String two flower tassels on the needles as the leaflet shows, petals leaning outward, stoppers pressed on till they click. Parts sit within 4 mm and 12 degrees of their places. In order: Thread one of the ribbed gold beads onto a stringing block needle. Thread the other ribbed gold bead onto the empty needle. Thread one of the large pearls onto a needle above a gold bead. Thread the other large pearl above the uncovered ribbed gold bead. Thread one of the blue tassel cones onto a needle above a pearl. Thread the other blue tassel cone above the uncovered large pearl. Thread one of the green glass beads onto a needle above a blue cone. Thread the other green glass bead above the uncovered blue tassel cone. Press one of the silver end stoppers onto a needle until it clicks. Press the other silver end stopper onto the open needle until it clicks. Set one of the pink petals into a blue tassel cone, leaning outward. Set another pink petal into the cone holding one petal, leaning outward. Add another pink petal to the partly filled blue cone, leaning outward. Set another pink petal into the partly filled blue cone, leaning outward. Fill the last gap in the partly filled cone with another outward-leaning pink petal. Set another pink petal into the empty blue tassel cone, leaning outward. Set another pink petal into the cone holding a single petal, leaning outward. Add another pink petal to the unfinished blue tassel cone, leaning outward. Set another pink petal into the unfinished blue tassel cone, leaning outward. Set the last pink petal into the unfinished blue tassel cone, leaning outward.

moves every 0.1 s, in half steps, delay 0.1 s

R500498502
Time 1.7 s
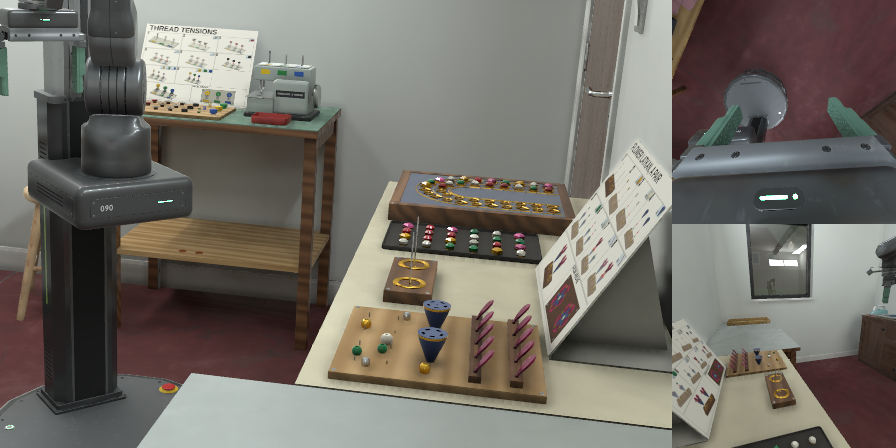C516 R386560640500600500419500441110e394466725

B503499500
B510498500
B520495500
R504502498 B531493500
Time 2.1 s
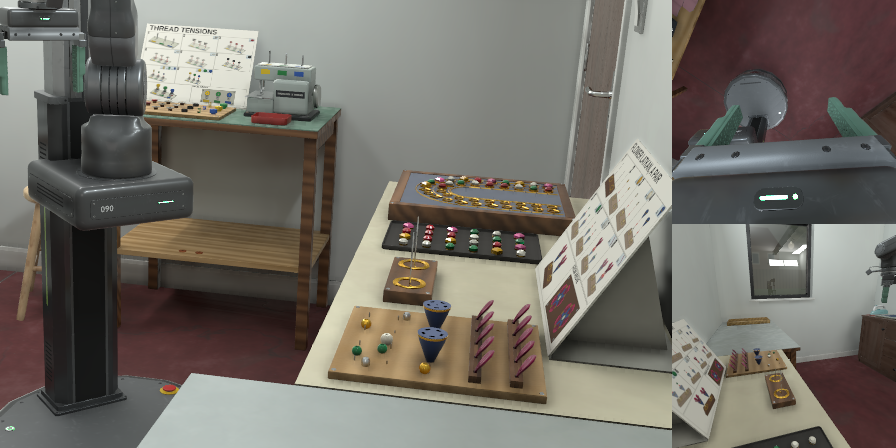C516 R387559638500600500419500441110e395466724

B540491500
B548489500
B554487500
B559486500
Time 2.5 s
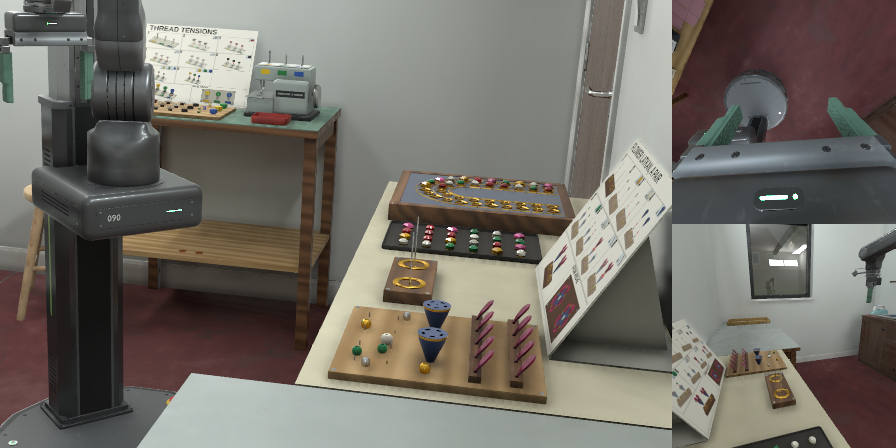C516 R396560617500600500419500441110e404466702

B562485500
B564485500
B564485500
B563485499
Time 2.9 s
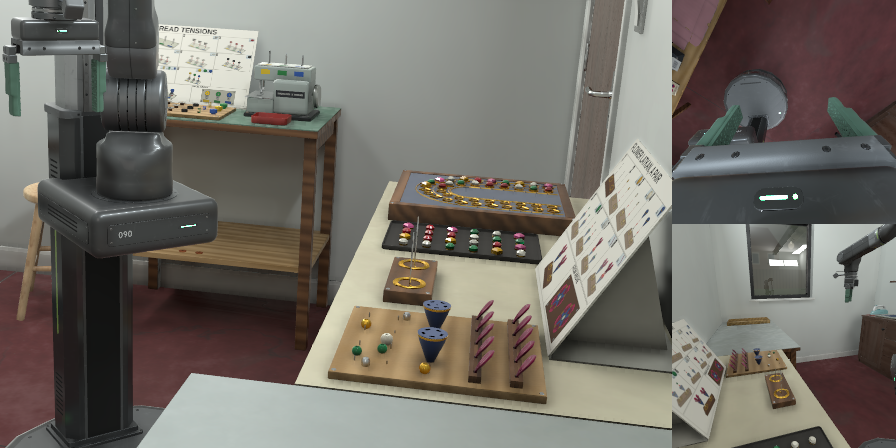C516 R407560590500600500419500441110e416466675

B560485499
B556487500
B549488500
B541490500
